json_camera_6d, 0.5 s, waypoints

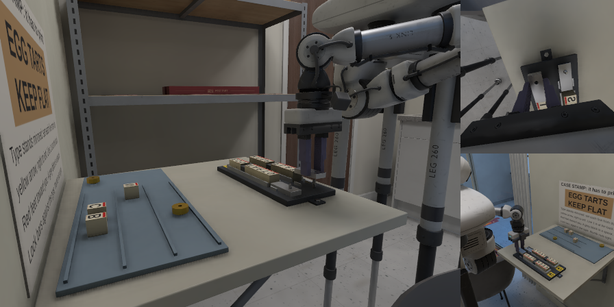R 168 30 556, 3 99 17, -89 10 -45, 25. Base. Camera 194, -2 -98 -20
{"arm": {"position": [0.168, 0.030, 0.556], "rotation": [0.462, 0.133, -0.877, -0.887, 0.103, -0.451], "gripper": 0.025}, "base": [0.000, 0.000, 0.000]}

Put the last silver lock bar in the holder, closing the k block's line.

{"arm": {"position": [0.167, 0.038, 0.558], "rotation": [0.453, 0.111, -0.885, -0.891, 0.098, -0.444], "gripper": 0.014}, "base": [0.000, 0.000, 0.000]}
